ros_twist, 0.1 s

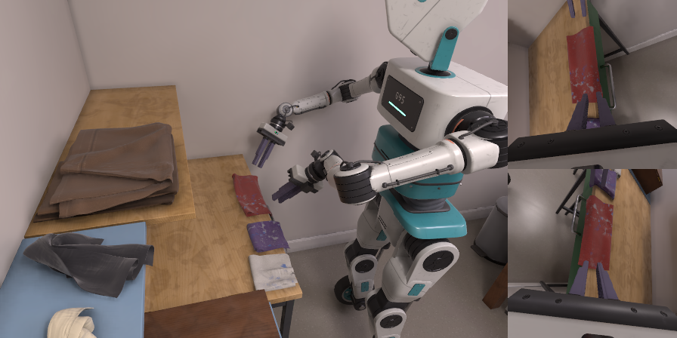R 496 -347 821, 48 48 -73, 80 10 59, 20. L 447 -109 819, 59 -26 -76, -81 -14 -57, 20. Base. Camera 656 825 1575, -10 -83 -55, -99 10 3

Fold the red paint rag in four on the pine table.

right_twist: {linear: {x: 0.014, y: 0.009, z: 0.017}, angular: {x: 0.14, y: 0.27, z: -0.21}}
right_gripper: {position: 0.020}
left_twist: {linear: {x: -0.023, y: 0.003, z: 0.018}, angular: {x: -0.36, y: 0.25, z: 0.33}}
left_gripper: {position: 0.026}
cmd_vel: {linear: {x: 0.000, y: 0.000}, angular: {z: 0.00}}
